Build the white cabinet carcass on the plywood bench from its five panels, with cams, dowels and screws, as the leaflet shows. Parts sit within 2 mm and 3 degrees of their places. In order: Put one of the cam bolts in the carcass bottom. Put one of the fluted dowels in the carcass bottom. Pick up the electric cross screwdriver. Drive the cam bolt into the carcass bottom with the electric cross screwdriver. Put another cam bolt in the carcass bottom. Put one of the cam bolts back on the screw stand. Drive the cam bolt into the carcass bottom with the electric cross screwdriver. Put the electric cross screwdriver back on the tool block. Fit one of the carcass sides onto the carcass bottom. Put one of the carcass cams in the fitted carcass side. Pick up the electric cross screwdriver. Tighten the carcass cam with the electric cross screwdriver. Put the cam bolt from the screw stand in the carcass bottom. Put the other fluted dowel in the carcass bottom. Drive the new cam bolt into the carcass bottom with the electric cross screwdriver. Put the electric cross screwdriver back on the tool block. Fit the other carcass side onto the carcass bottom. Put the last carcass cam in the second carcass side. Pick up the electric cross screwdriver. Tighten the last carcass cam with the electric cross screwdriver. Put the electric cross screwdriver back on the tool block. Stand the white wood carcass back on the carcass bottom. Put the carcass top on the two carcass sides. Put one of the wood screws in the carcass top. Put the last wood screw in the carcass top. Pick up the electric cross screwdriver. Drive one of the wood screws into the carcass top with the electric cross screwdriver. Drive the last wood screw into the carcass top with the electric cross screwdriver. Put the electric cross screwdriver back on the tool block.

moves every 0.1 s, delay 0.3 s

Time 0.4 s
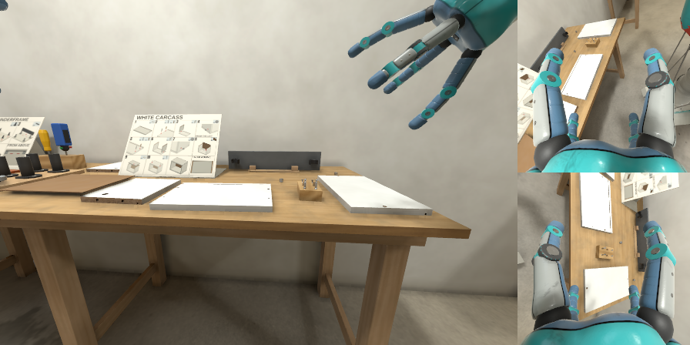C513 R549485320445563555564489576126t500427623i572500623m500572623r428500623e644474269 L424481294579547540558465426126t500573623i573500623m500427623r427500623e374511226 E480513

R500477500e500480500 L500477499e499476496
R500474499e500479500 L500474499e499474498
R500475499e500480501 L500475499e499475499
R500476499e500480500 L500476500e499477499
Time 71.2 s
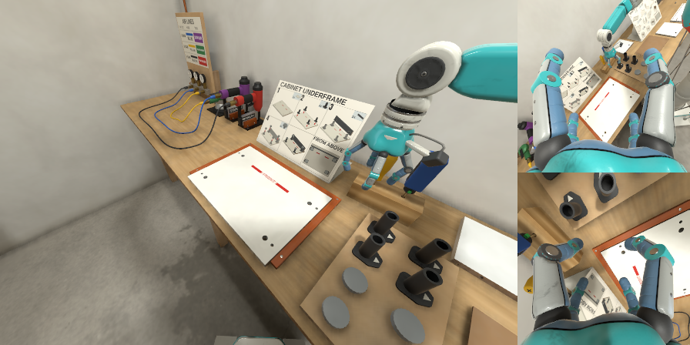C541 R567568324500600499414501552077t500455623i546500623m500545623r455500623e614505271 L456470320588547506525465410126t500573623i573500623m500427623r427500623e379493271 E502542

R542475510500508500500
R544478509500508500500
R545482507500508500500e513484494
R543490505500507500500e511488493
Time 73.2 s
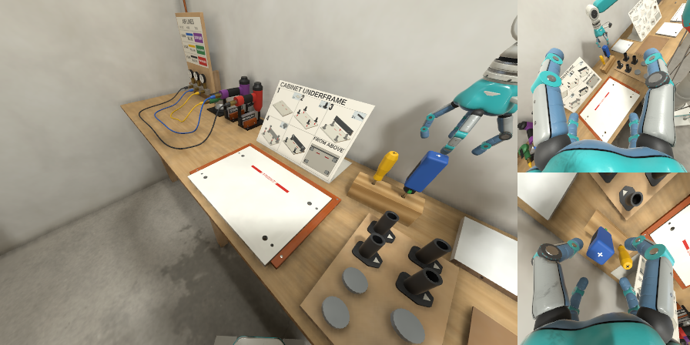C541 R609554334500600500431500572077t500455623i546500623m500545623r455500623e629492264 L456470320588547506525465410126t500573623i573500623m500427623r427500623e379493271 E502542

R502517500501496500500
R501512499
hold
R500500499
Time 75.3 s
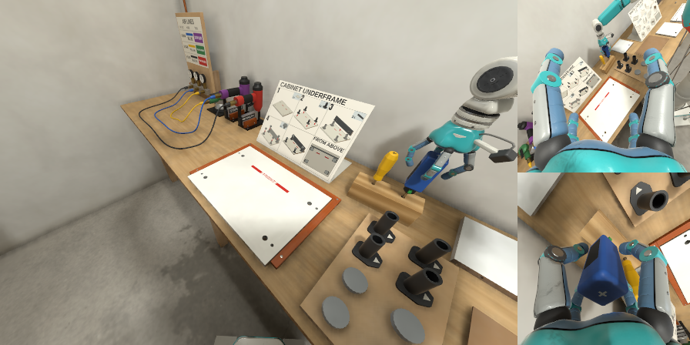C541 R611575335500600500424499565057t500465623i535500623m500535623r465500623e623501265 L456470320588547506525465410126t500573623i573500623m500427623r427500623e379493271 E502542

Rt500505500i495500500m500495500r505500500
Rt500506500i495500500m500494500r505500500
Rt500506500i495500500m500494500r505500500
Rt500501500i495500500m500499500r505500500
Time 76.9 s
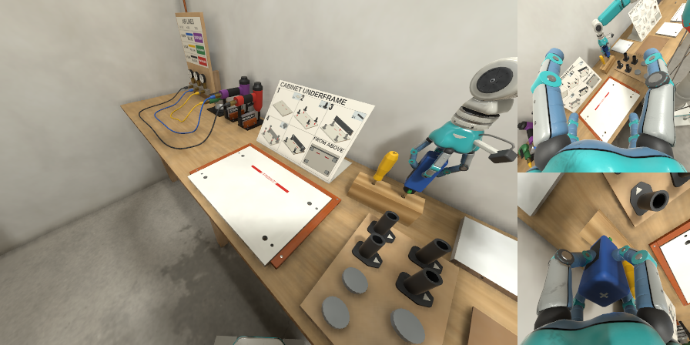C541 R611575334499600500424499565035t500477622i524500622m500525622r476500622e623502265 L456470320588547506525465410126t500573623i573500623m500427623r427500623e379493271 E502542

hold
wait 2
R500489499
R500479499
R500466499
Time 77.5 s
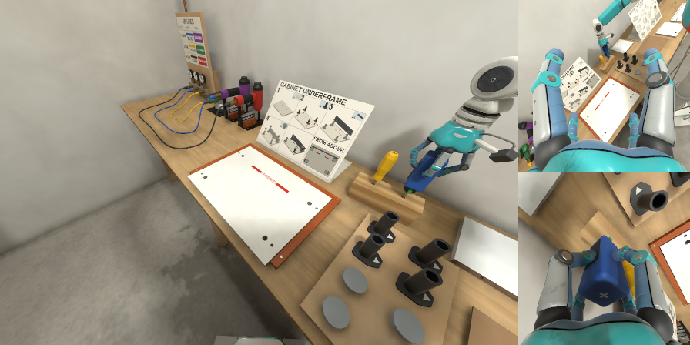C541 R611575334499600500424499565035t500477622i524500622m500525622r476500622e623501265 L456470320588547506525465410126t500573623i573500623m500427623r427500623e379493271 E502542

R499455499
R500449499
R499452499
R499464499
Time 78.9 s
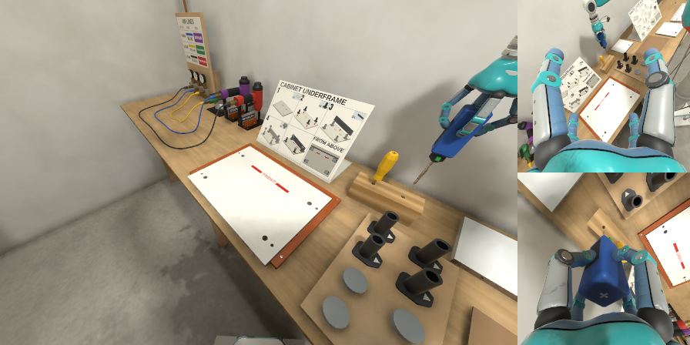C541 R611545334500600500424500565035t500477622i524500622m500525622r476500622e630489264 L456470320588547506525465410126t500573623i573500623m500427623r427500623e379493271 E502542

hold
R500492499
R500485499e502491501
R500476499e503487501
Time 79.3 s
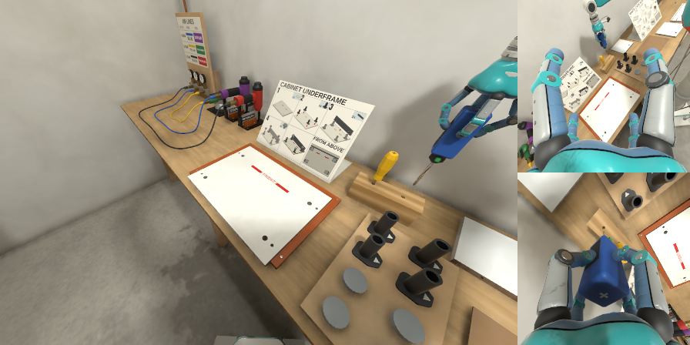C541 R611546334500600500424500565035t500477622i524500622m500525622r476500622e630489264 L456470320588547506525465410126t500573623i573500623m500427623r427500623e379493271 E502542

R500472499e503487501
R499475499
R500481499
R500488499
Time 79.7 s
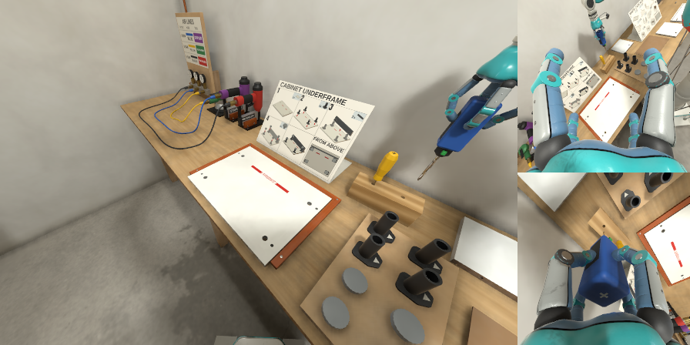C541 R611539334500600500424500565035t500477622i524500622m500525622r476500622e631486264 L456470320588547506525465410126t500573623i573500623m500427623r427500623e379493271 E502542

hold
hold
hold
B498500500
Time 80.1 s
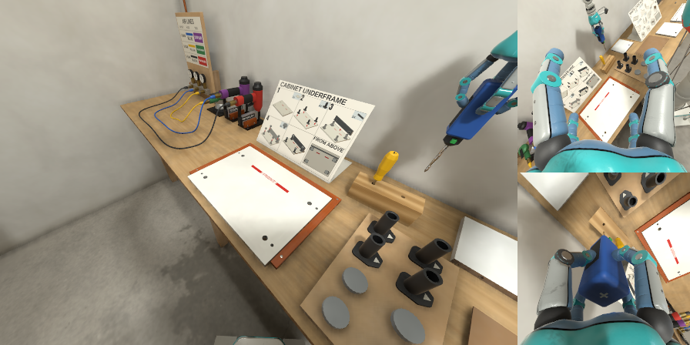C541 R611533334500600500424500565035t500477622i524500622m500525622r476500622e631482264 L456470320588547506525465410126t500573623i573500623m500427623r427500623e379492271 E502542

B491500500
B481500500
B471500500
B462500499
B454500499
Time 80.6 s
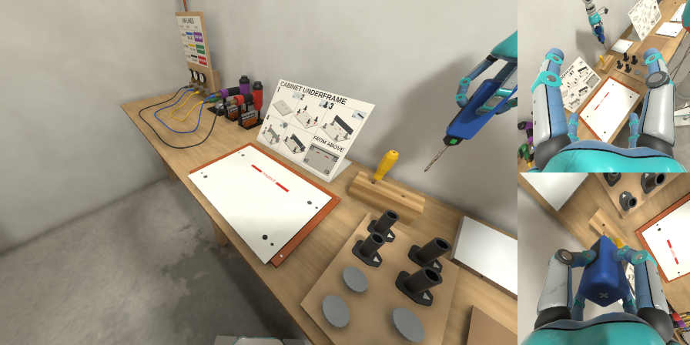C542 R611534334500600500424500565035t500477622i524500622m500525622r476500622e631482263 L456470320588547506525465410126t500573623i573500623m500427623r427500623e379492270 E502542

B446500499
B440500499
B436500499
B434500499
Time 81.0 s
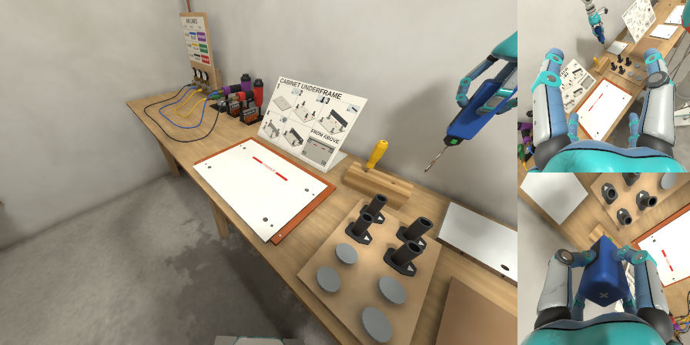C541 R611533334500600500424500565035t500477622i524500622m500525622r476500622e632482264 L456470320588547506525465410126t500573623i573500623m500427623r427500623e379492271 E502542

B432501499
B432501499
B435500500
B439500501
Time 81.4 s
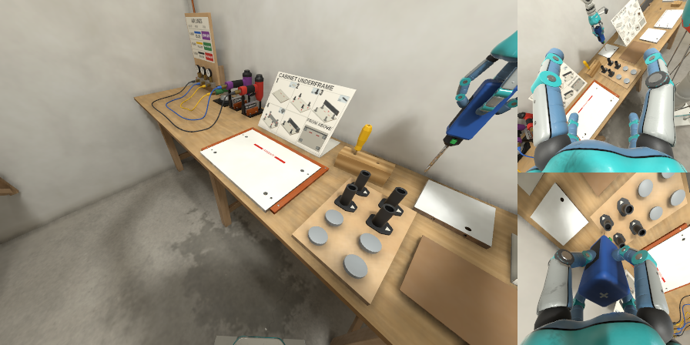C541 R611533334500600500424500565035t500477622i524500622m500525622r476500622e631482264 L456470320588547506525465410126t500573623i573500623m500427623r427500623e379492271 E502542

B444500501
B450500501
B458500501
B468500501
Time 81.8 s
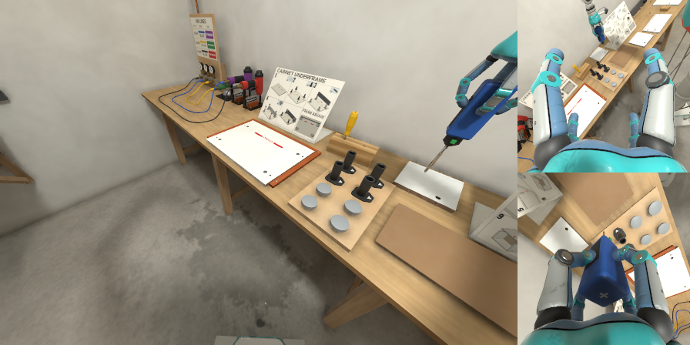C541 R611533334500600500424500565035t500477622i524500622m500525622r476500622e631482265 L456470320588547507525465410126t500573623i573500623m500427623r427500623e379493272 E502542

B478500501
B488500501
B496500498
B501500492
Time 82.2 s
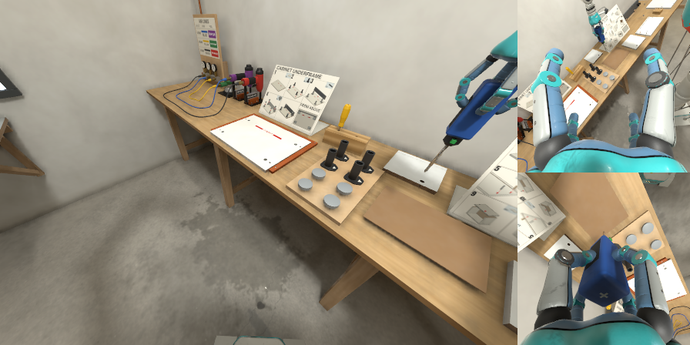C541 R611533334500600501424499565035t500477622i524500622m500525622r476500622e631482265 L456470320588547507525465410126t500573623i573500623m500427623r427500623e379493272 E502542

B503500481
B505500469
R502497496 L501498497 B506499461
B507497454
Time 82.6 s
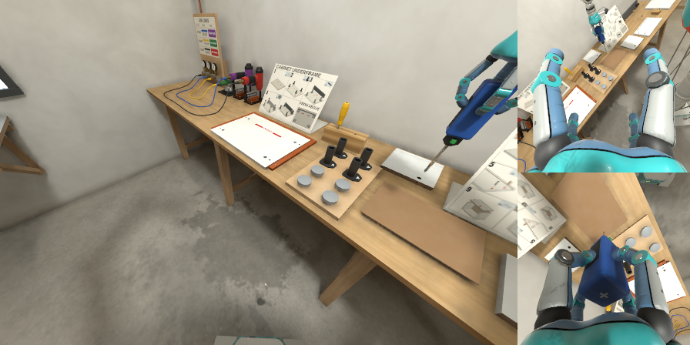C541 R611533334500600500424500565035t500477622i524500622m500525622r476500622e631482264 L456470320588547507525465410126t500573623i573500623m500427623r427500623e379492271 E502542

Rt500538469i452501452r548501451 L501499501 B508496446
R500499500500501500500 B509494441
B510492439
B511490439
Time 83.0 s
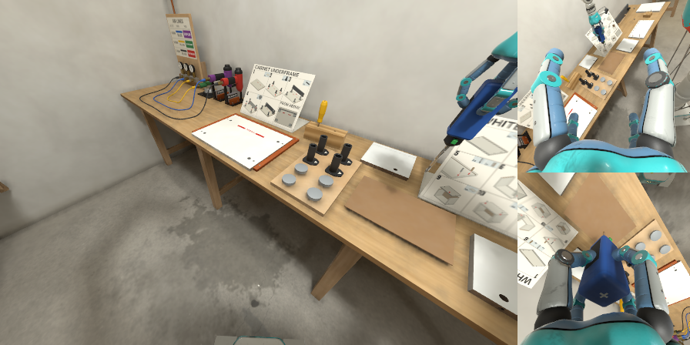C541 R611533334500600500424500565035t500477622i524500622m500525622r476500622e632482265 L456470320588547507525465410126t500573623i573500623m500427623r427500623e379493272 E502542

R500497500 B511487440
L500499500 B510485439
B510482441
B510479444
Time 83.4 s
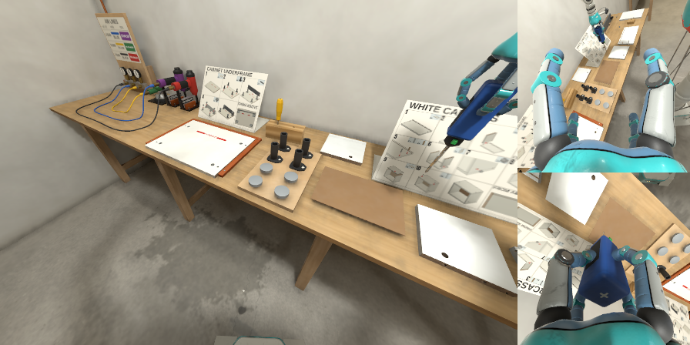C541 R611533334500600500425500566035t500477622i524500622m500525622r476500622e632483264 L456470320588547506525465410126t500573623i573500623m500427623r427500623e379493272 E502542

R500498499 B510476445
B509473448
B507471451
B506469457
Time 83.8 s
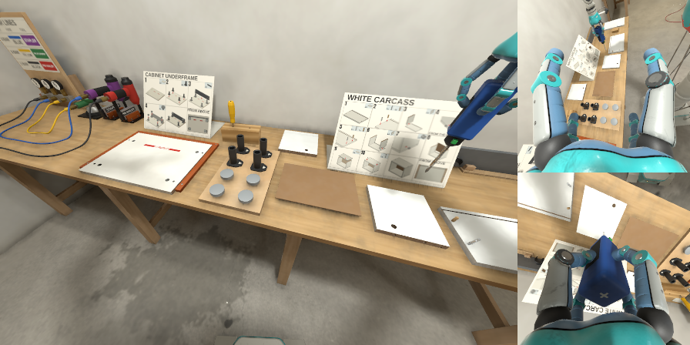C541 R611533334500600500425500566035t500477622i524500622m500525622r476500622e632482264 L456470320588547506525465410126t500573623i573500623m500427623r427500623e379493272 E502542

Rt500538470i452501452r548501452 B506466465
R499497500 L500499499 B505463471
Ri452501452r548501452 B503462478
Ri452501452r548501452 B502460487
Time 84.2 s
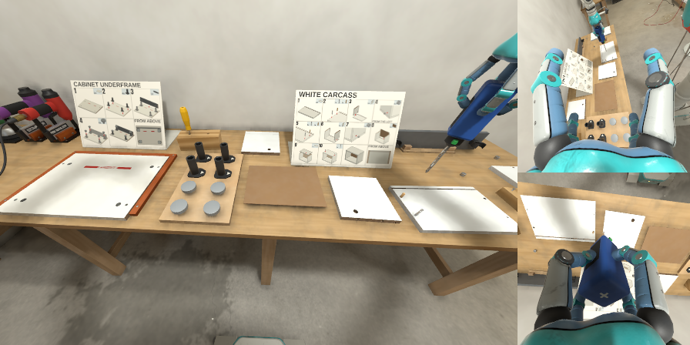C541 R611533334500600500425500566035t500477622i524500622m500525622r476500622e632482264 L456470320588547506525465410126t500573623i573500623m500427623r427500623e379492272 E502542

R498496498i452501452r548501452 B502459489
Ri452501452r548501452 B502458492
Ri452501452r548501452
Ri452501452r548501452
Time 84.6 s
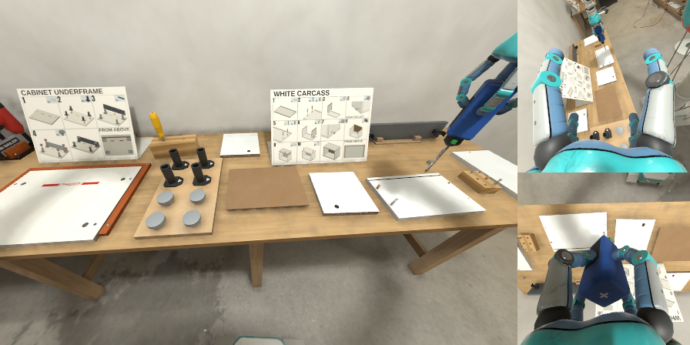C542 R611534334500600500425500566035t500477622i524500622m500525622r476500622e631482263 L457470320588547506525465410126t500573623i573500623m500427623r427500623e379492271 E502542

Ri452501452r548501452
Ri452501452r548501452 L499498497
Ri452501452r548501452
Ri452501452m500451449r548501451
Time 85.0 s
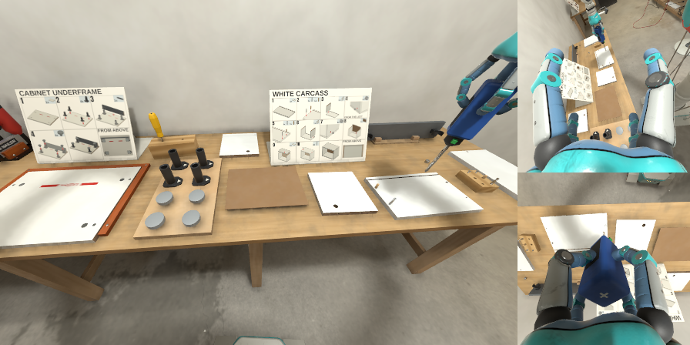C541 R611533334500600500425500566035t500477622i524500622m500525622r476500622e632482264 L457470320588547506525465410126t500573623i573500623m500427623r427500623e379492271 E502542

Ri452501452r548501451
Ri452501452r548501452
Ri452501452r548501452
Ri452501452r548501452
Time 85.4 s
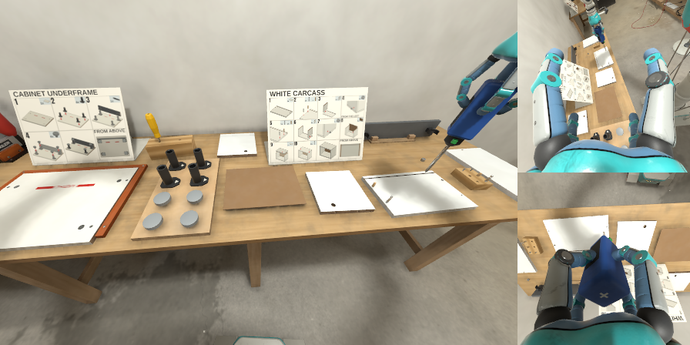C541 R611533334500600500425500566035t500477622i524500622m500525622r476500622e632482264 L457470320588547506525465410126t500573623i573500623m500427623r427500623e379492271 E502542

R500499500500498500500i452501452r548501452 B500500500
R501501500500493500500i452501452r548501452
R508503496500486499500i452501452r548501452
R500508506500474500500i452501452r548501452 L496498497500499500500
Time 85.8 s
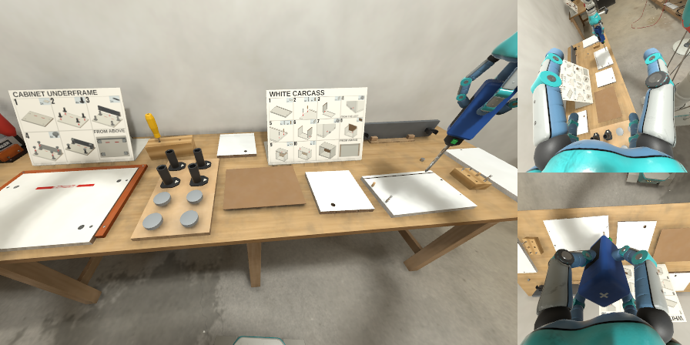C541 R611533334500600500425500566035t500477622i524500622m500525622r476500622e631482264 L456470320588547506525465410126t500573623i573500623m500427623r427500623e379492271 E502542

R501513511500467500500i452501452r548501451 L494500501
R506514507500464499500i452501452r548501451 L497499499
R512514500501463499500i452501452r548501451 L502498496
R513515498501464500500i452502452r548501451 L504498497
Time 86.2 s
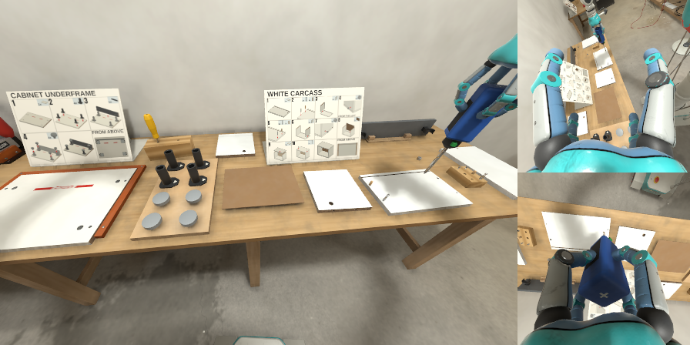C541 R612536336500600500412500547035t500477622i524500622m500525622r476500622e630483265 L456470320588547507526465410126t500573623i573500623m500427623r427500623e378493271 E502542

R510518501500468500500i452502452r548501451 L503499500500501500500
R506523503500475499500i452502452r548502451
R503525502500483499500i452502452r548502451
R502521499500492500500i452502452r548502451
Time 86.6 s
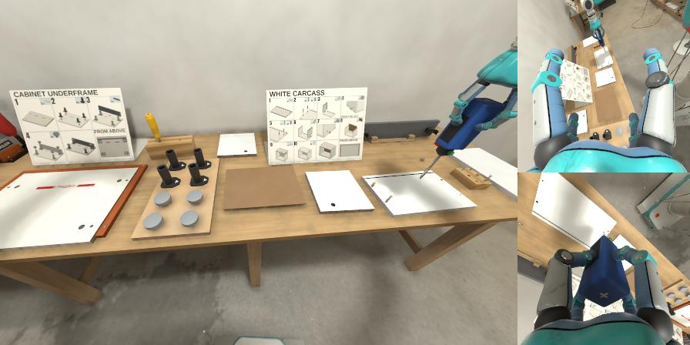C541 R616544338500600500400500495035t500477622i524500622m500525622r476500622e629486267 L456470320588547507526465410126t500573623i573500623m500427623r427500623e378493271 E502542

R500514498i452502452r548502451
R500506498i452502452r548502451
R500500499i452502452r548502451
Ri452502452r548502451 L500498499
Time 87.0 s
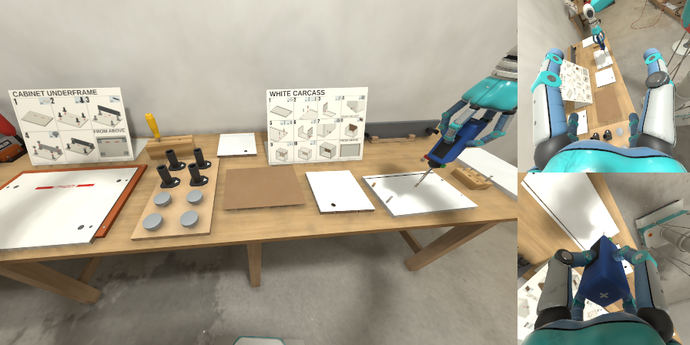C541 R618555339500600499405500468035t500477622i524500622m500525622r476500622e626490267 L456470320588547506525464410126t500573623i573500623m500427623r427500623e379492271 E502542

Ri452502452r548502451
Ri452502452r548502451
Ri452502452r548502451
R499496499i452502452r548502451
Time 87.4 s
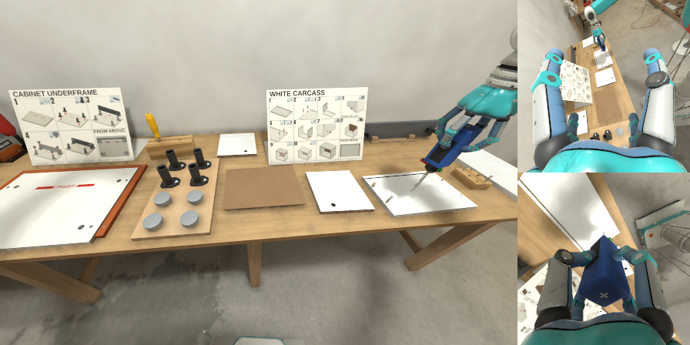C541 R618557339500600500405500468035t500477622i524500622m500525622r476500622e626491267 L457470320588547506525464410126t500573623i573500623m500427623r427500623e379492271 E502542

Ri452502452r548502451
Ri452502452r548502451
Ri452502452r548502451
Ri452502452r548502452
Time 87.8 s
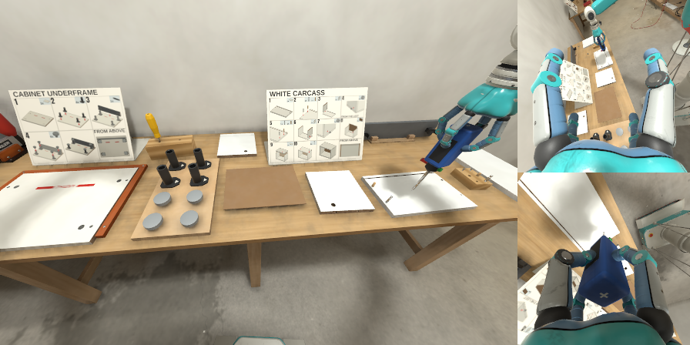C541 R618557339500600500405500468035t500477622i524500622m500525622r476500622e626491267 L457470320588547506525465410126t500573623i573500623m500427623r427500623e379492271 E502542

Ri452502452r548502452
R496498499i452502452r548502452
R490500499i452502452r548502452
R484502499i452502452r548502452
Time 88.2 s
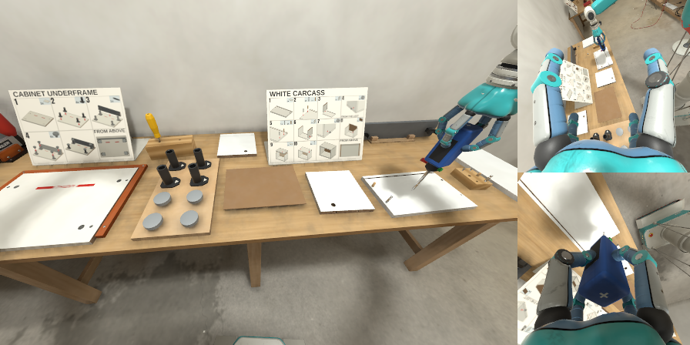C541 R618557339500600500405500468035t500477622i524500622m500525622r476500622e626491267 L457470320588547506525465410126t500573623i573500623m500427623r427500623e379492271 E502542

R479503499i452502452r548502452
R480504499501500500500i452502452r548502452
R485505499t500538471i452502452r548502452
R491505499i452502452r548502452
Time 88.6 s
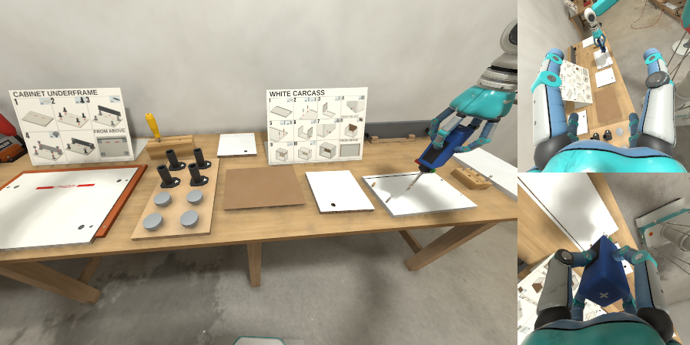C541 R613558339500600500405500468035t500477622i524500622m500525622r476500622e625492268 L457470320588547506525465410126t500573623i573500623m500427623r427500623e379492271 E502542

R496504499i452502452r548502452
Ri452502452r548502452
R500499499i452502452r548502452
Ri452502452r548502452
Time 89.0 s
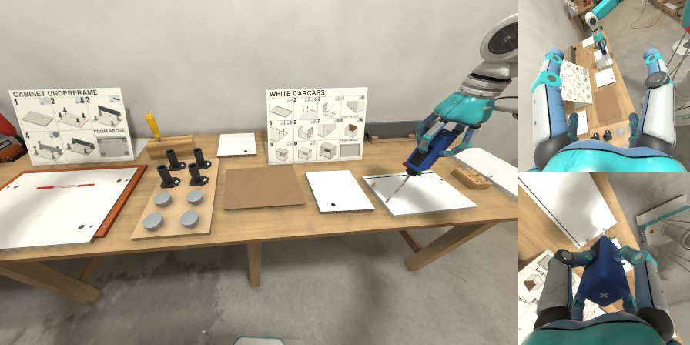C541 R607561339500600501405500468035t500477622i524500622m500525622r476500622e623494268 L457470320588547506525465410126t500573623i573500623m500427623r427500623e379492271 E502542

Ri452502452r548502451
Ri452502452r548502451
Ri452502452r548502452
Ri452502452r548502452
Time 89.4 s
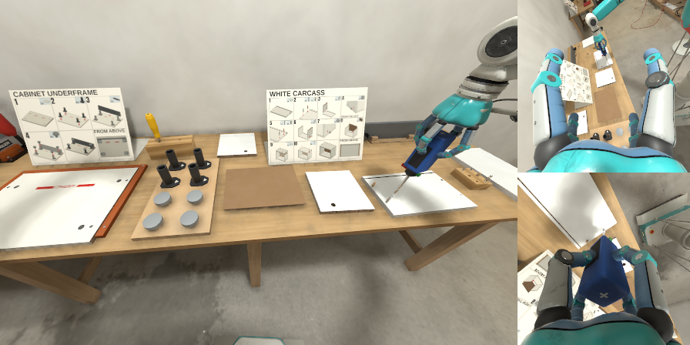C541 R607562339500600501405500468035t500477622i524500622m500525622r476500622e623495269 L457470320588547506525465410126t500573623i573500623m500427623r427500623e379492271 E502542

Ri453502452r548502452
Ri453502452r548502452
Ri453502452r548502451
Ri453502452r548502451
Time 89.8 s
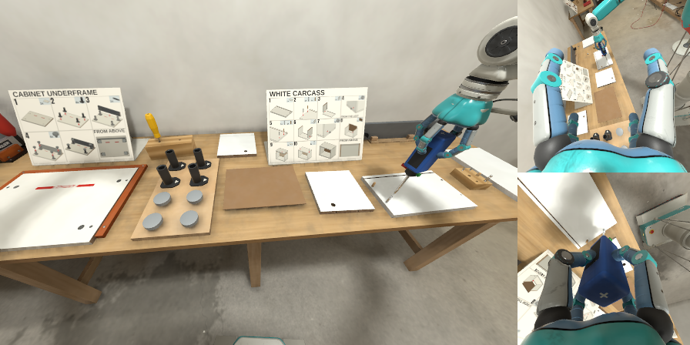C541 R607562339500600501405500468035t500477622i524500622m500525622r476500622e623495269 L457470320588547506525465410126t500573623i573500623m500427623r427500623e379492271 E502542

Ri453502452r548502451
R500498498i453502452m500451448r548502451
R500500498i453502452r548502451
R500502499i453502452r548502451
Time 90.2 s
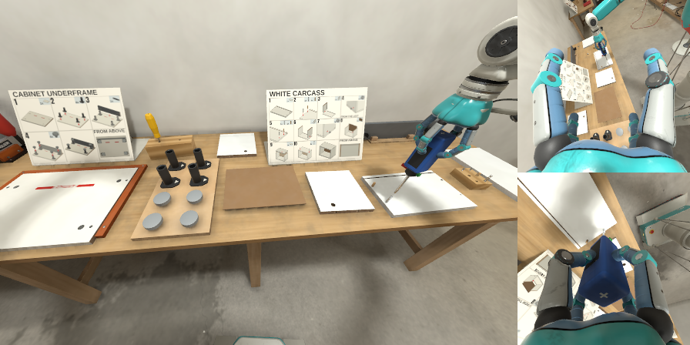C541 R607562339500600501405500468035t500477622i524500622m500525622r476500622e623495269 L457470320588547506525465410126t500573623i573500623m500427623r427500623e379492271 E502542

R499503499i453502452r548502451
R499502499i453502452r548502451
R500501499i453502452r548502451
R500501499i453502452r548502451
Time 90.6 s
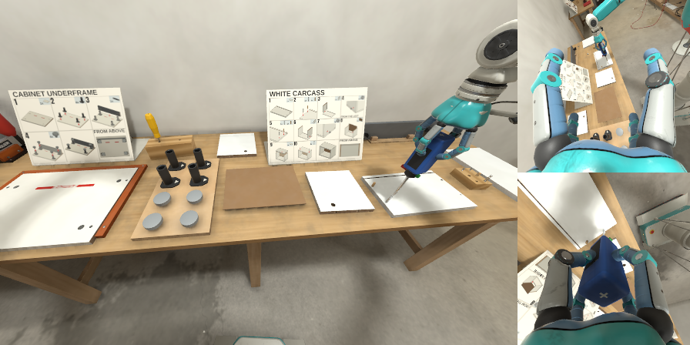C541 R607563339500600500405500468035t500477622i524500622m500525622r476500622e623495269 L457470320588547506525465410126t500573623i573500623m500427623r427500623e379492271 E502542

R500501499i453502452r548502451 L500499499
Ri453502452r548502451
R500501499i453502452r548502451
R500502499i453502452r548502451
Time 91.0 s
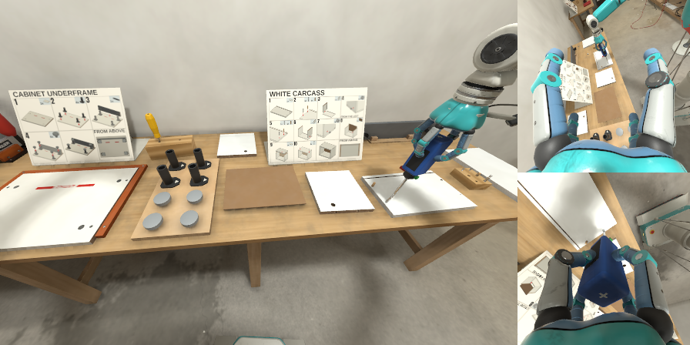C541 R607564339500600500405500468035t500477622i524500622m500525622r476500622e622496269 L457470320588547506525465410126t500573623i573500623m500427623r427500623e379492271 E502542

Ri453502453r548502451
Ri453502453r548502451
R500502499i453502453r548502451
Ri453502453r548502451
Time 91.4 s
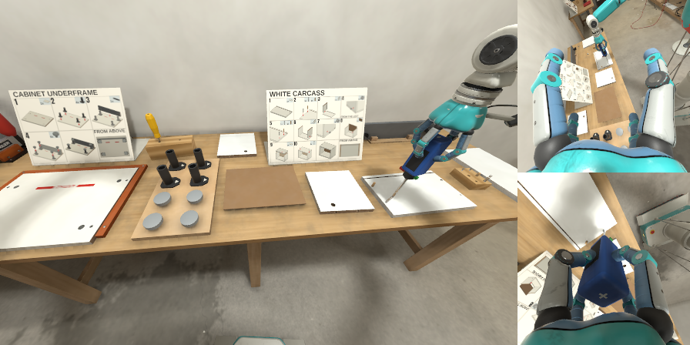C541 R607565339500600501405500468034t500477622i523500622m500525622r476500622e622496269 L456470320588547506525465410126t500573623i573500623m500427623r427500623e379492272 E502542

R500502499i453502453r548502451
Ri453502453m500451449r548502451
Ri453502453m499451450r548502451
Ri453502453m499451451r548502451
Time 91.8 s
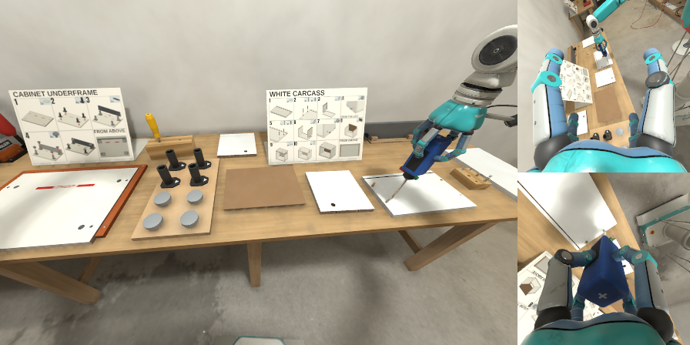C541 R607565339500600500405500468034t500477622i523500622m500525622r476500622e622496269 L457470320588547506525465410126t500573623i573500623m500427623r427500623e379492272 E502542

Ri453502453r548502451
R502503498i453502453r548502451
R502505498i453502453r548502452
R502507498i453502453r548502452
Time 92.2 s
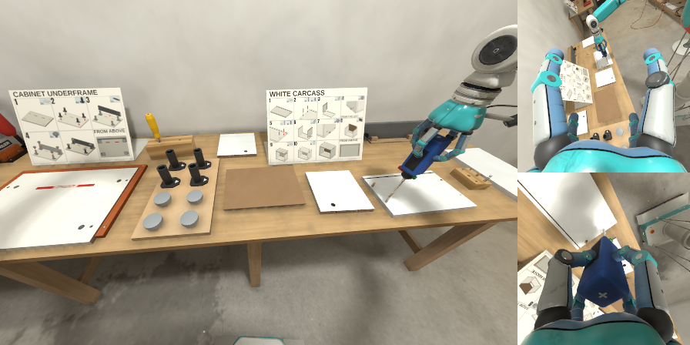C541 R607565339499600501405499468034t500477622i523500622m500525622r476500622e622496269 L457470320588547506525465410126t500573623i573500623m500427623r427500623e379492271 E502542

R501509497i453502453r548502452
R501510496i453502453r548502452
R500512496i453502453m499451450r548502452
R500513497t500539468m500451451r548500453
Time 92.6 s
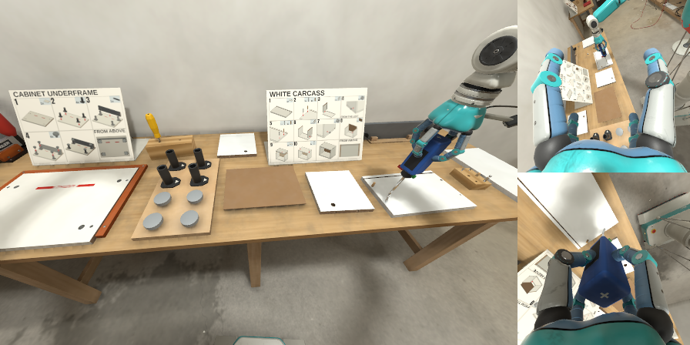C541 R607565340499600502405500468034t500477622i524500622m500525622r476500621e622497269 L456470320588547506525465410126t500573623i573500623m500427623r427500623e379493272 E502542

hold
R501513498
hold
R502513495498500500500
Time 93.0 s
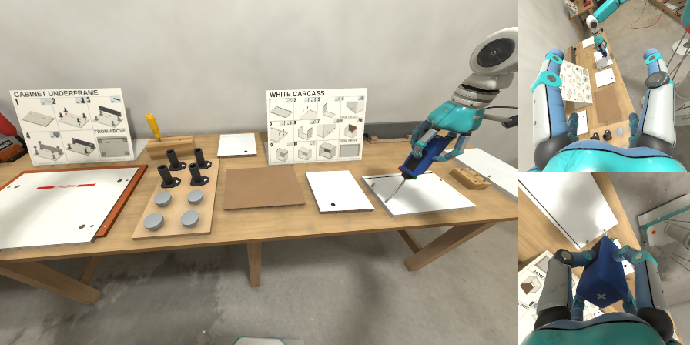C541 R607565340500600502405500468034t500477622i523500621m500524621r476500622e622497270 L456470320588546506525465410126t500573623i573500623m500427623r427500623e380493272 E502542

R500514495
hold
Rt500539470m500451453
hold
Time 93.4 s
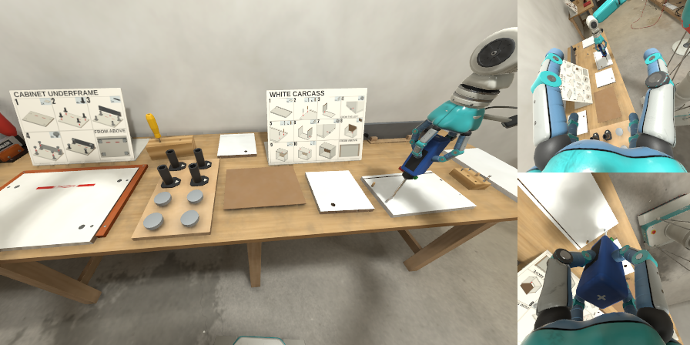C541 R607565340500600502405500468034t500477621i523500621m500524621r476500621e622497270 L456470320588546506525465410126t500573623i573500623m500427623r427500623e380493272 E502542

hold
hold
hold
hold
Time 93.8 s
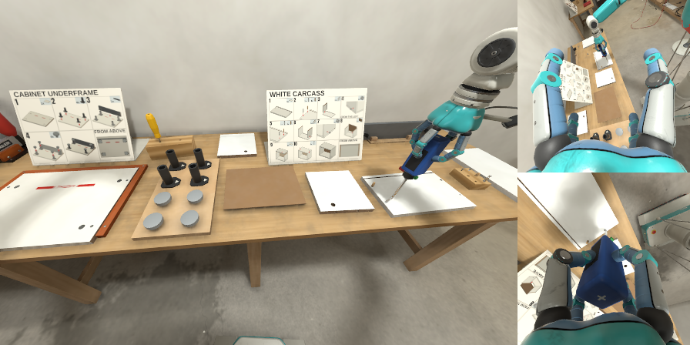C541 R607565340500600502405500468034t500477621i523500621m500524621r476500621e622497270 L456470320588547506525465410126t500573623i573500623m500427623r427500623e379493272 E502542

hold
hold
hold
hold
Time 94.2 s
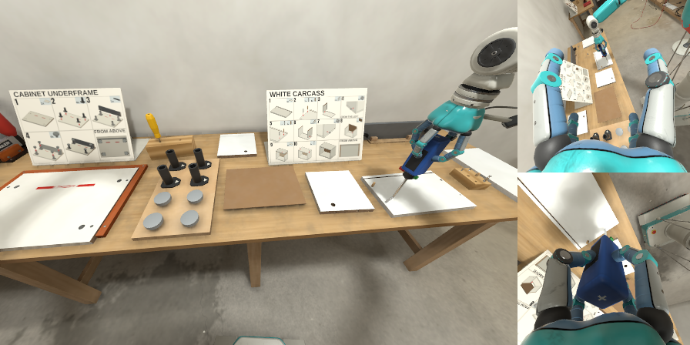C541 R607565340500600502405500468034t500477621i523500621m500524621r476500621e622497270 L456470320588547506525465410126t500573623i573500623m500427623r427500623e379493272 E502542

R501508495
R500502496
R502497498e503495500
R502493498
